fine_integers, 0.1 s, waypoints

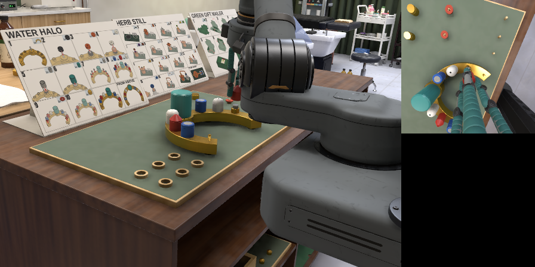R 500 -375 118, 16 -12 -98, -50 -86 2, 31. Base. Camera -75 668 426, 52 -78 -35, -82 -57 4
50045,-37478,11768,29478,-7933,2871,3103,0,0,0

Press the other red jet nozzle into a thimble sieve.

50174,-38124,10243,29451,-7913,2980,2582,-1,-17,-1
